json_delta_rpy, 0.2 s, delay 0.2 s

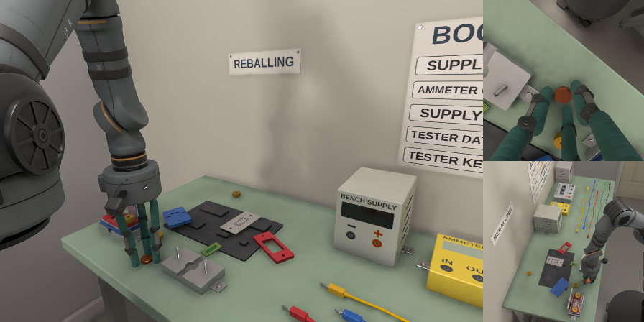R 424 97 14, 0 0 -100, -99 17 0, 32. Base. Camera 146 -393 384, 74 59 -31, 61 -79 -4

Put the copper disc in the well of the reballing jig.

{"arm": {"position": {"x": 0.0, "y": 0.3, "z": 1.6}}}
